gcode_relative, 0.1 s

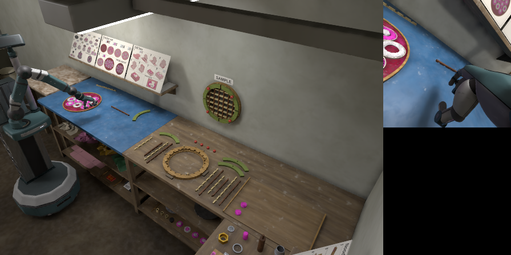R 243 514 100, 0 0 -100, 36 93 0, 30, tips 16 16 107, 16 78 108, 7 44 74. Base. Camera 2233 -567 1393, -50 63 -59, 79 62 -1

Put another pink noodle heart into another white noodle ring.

G91 G1 X0.0 Y0.0 Z0.0 A0.0 B0.0 C0.0 S29.9
M100 (base) 7.1 0.0 0.0
